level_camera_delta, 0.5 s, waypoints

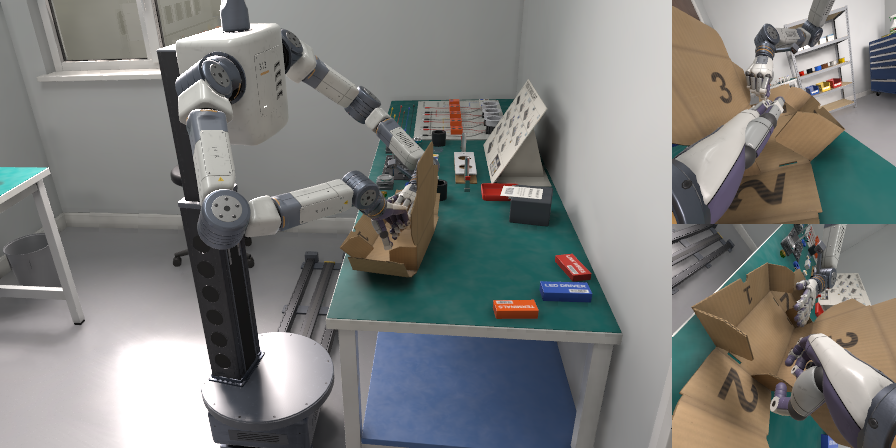R 110 691 1270, 33 94 -12, 33 0 94, 17, tips 17 25 106, 17 69 108, 6 44 82, -10 40 66, -22 39 59. L 126 743 1488, -47 79 -38, 10 48 87, 29, tips 55 -104 74, 27 -144 97, 4 -153 102, -18 -145 97, -40 -123 85. Base. Camera 764, -2 44 90, 100 6 0

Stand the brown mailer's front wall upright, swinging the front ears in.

R431476521507500521499t500500500i500500500m500499493r500500500l501501499 L499505501502500503501t500500500i500501500m500500500r500500500l499501502 B500500500
